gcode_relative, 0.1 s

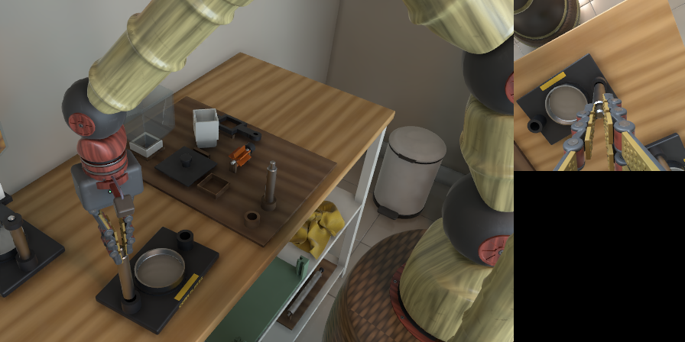R 495 277 1011, 0 0 -100, 28 96 0, 9. Camera -21 565 1674, 48 -59 -65, -74 -67 6

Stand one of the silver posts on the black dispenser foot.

G91 G1 X-0.4 Y0.1 Z-2.5 A0.0 B0.0 C0.0 S0.0
